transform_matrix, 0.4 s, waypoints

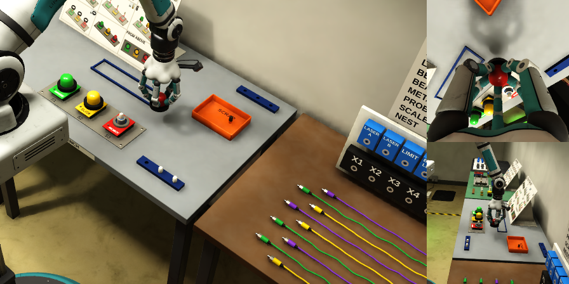R 592 16 93, 0 0 -100, -99 17 0, 32, tips 0 -23 147, 23 -8 146, 15 20 147, -14 20 146, -23 -7 147. Base. Camera -356 -773 1214, 59 36 -72, 63 -77 13
matrix: -0.171 -0.985 -0.001 0.592 -0.985 0.171 -0.004 0.016 0.004 0.000 -1.000 0.093; gripper: 0.032; thumb: 0.000 -0.023 0.147; index: 0.023 -0.008 0.146; middle: 0.015 0.020 0.147; ring: -0.014 0.020 0.146; little: -0.023 -0.007 0.147
base: 0.000 0.000 0.000

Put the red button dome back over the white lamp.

matrix: -0.115 -0.993 -0.005 0.529 -0.993 0.115 0.001 0.048 0.000 0.005 -1.000 0.120; gripper: 0.017; thumb: 0.000 -0.009 0.140; index: 0.007 -0.002 0.137; middle: 0.003 0.004 0.137; ring: -0.003 0.004 0.136; little: -0.005 -0.002 0.137
